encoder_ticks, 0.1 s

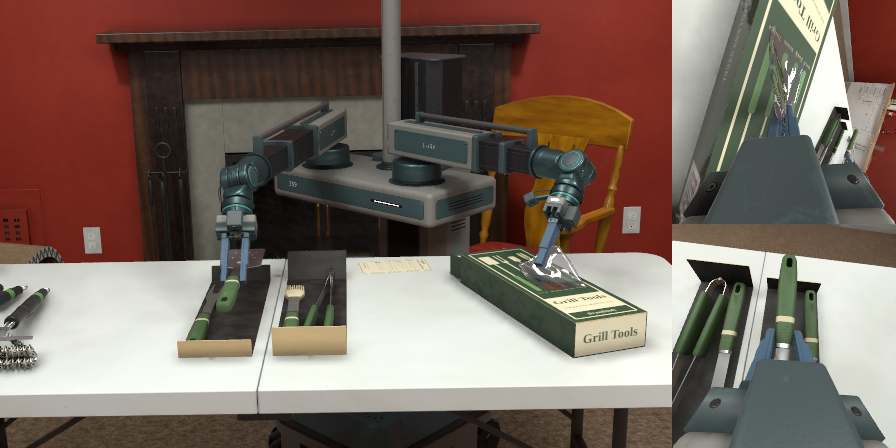R joints -31 176 141 14 -45 -20, 785 325 98, 51 51 -69, 71 -70 1, 27. L joints 82 60 60 45 -78 10, 290 714 96, 71 11 -70, 69 8 72, 2. Torso joints 514. Camera 1846 1724 663, -67 -70 -25, -72 70 -2
1693,176,141,2209,1532,1819,27,2984,60,60,2555,1161,2166,2,514

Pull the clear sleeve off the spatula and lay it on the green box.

1693,176,140,2209,1533,1819,0,2983,60,60,2555,1161,2166,24,514
